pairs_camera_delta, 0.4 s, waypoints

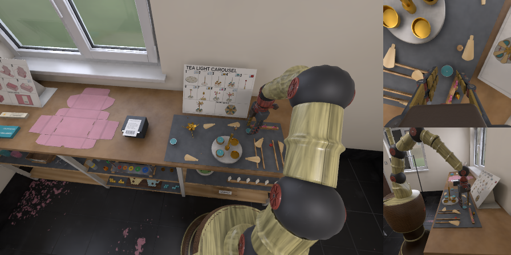R 345 0 980, -1 57 82, -23 -80 55, 52. Base. Camera 865, 0 -57 -82

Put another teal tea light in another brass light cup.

position x=-1 y=+12 z=+18 rotation rx=+0.1 ry=+0.0 rz=+0.0 | base forward=+0 left=+0 turn_left=+0.0
